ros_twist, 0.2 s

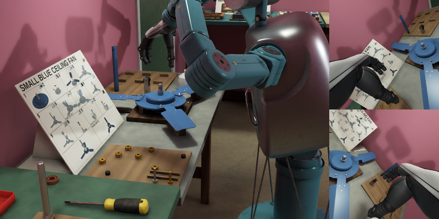R 468 -231 272, 0 0 -100, 97 26 0, 86, tips 15 -4 124, 21 97 125, 4 98 125. L 467 244 275, 0 0 -100, -95 33 0, 70, tips 15 -4 126, 24 -89 126, 6 -88 125. Base. Camera 146 1512 616, 22 -91 -36, -97 -23 -2

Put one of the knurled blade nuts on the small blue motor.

right_twist: {linear: {x: 0.000, y: 0.000, z: 0.000}, angular: {x: 0.00, y: 0.00, z: 0.00}}
right_gripper: {position: 0.087}
right_thumb: {thumb_x: 0.000, thumb_y: 0.000, thumb_z: 0.000}
right_index: {index_x: 0.000, index_y: 0.000, index_z: 0.000}
right_middle: {middle_x: 0.000, middle_y: 0.000, middle_z: 0.000}
left_twist: {linear: {x: 0.010, y: 0.124, z: -0.177}, angular: {x: 0.00, y: 0.00, z: -0.65}}
left_gripper: {position: 0.059}
left_thumb: {thumb_x: 0.001, thumb_y: -0.012, thumb_z: -0.002}
left_index: {index_x: 0.000, index_y: 0.035, index_z: 0.000}
left_middle: {middle_x: 0.000, middle_y: 0.037, middle_z: 0.001}
cmd_vel: {linear: {x: 0.000, y: 0.000}, angular: {z: 0.00}}
